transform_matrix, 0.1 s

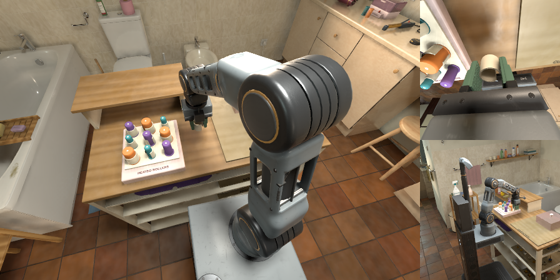R 434 108 125, 0 0 -100, 4 -100 0, 36. Base. Camera 10 152 620, 56 -12 -82, -20 -98 0
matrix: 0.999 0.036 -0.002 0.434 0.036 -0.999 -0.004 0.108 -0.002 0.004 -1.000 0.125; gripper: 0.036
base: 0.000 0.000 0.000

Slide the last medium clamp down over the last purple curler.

matrix: 0.999 0.036 -0.005 0.416 0.036 -0.999 0.001 0.154 -0.005 -0.001 -1.000 0.137; gripper: 0.026
